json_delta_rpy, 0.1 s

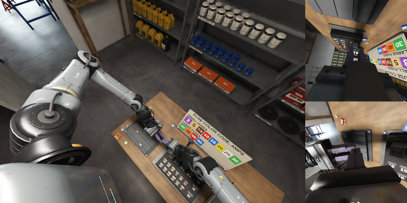R 338 142 125, -14 69 -71, 14 -70 -70, 4. L 333 168 113, 13 -70 -71, 98 19 0, 18. Base. Camera 196 55 894, 26 40 -88, 84 -55 0

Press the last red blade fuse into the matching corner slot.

{"right": {"grip": 0.00}, "left": {"grip": 0.33}}
